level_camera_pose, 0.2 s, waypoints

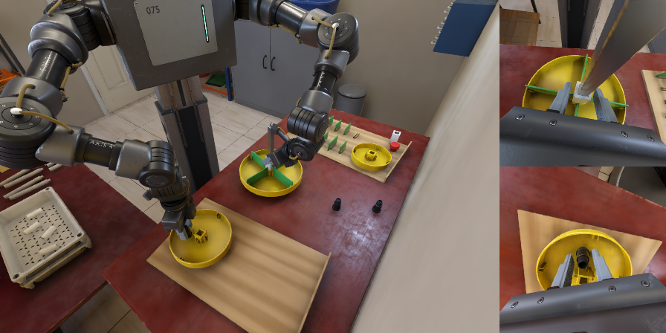R -223 639 423, 0 100 0, 11 0 99, 35. L 48 579 668, -44 70 55, 78 0 62, 42. Base. Camera 679, -3 68 74, 100 5 0
R444660356500600500511500599035 L512645417456570555578500562042 B500500500

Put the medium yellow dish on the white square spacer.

R444660356500600500511500599002
